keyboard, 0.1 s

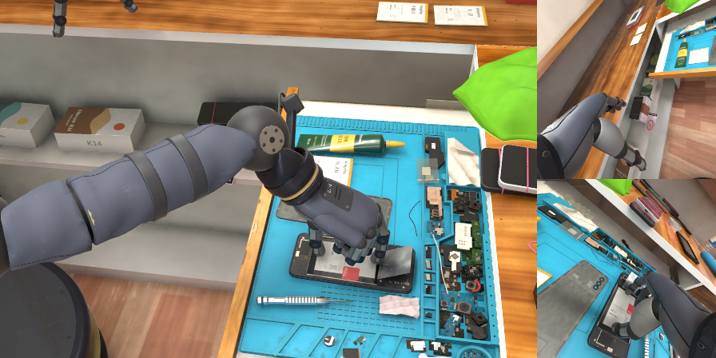R 67 652 540, 1 100 0, 98 -1 -22, 39, tips 16 9 125, 16 83 126, 6 44 64, -9 41 57, -21 41 52. L -290 472 869, 0 100 0, -82 0 -57, 96, tips 15 12 123, 21 -106 124, 4 -106 125, -13 -107 122, -28 -104 102. Camera 1338, -4 69 72, 100 6 0

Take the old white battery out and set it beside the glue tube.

R> d1 r2 x14
